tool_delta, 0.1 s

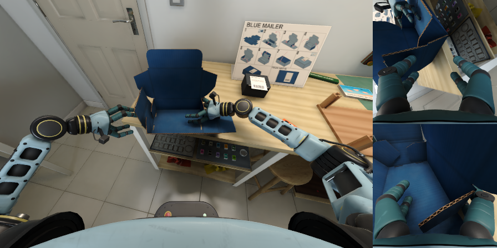R 32 437 414, -88 36 30, 32 0 95, 97, tips 19 -56 131, 19 57 131, -19 56 131, -19 -56 131. L -227 395 312, 66 54 52, -43 84 -33, 69, tips 18 42 131, 19 -43 132, -19 -42 131, -19 41 131. Base. Head 0 53. Camera 1266, 0 80 60, 100 0 0

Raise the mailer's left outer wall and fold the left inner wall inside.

R493500504498499497499t500499500i500498500m500500500r500504501 L527487514489501500501t500500500i500499500m500500501r500500500 B500500500
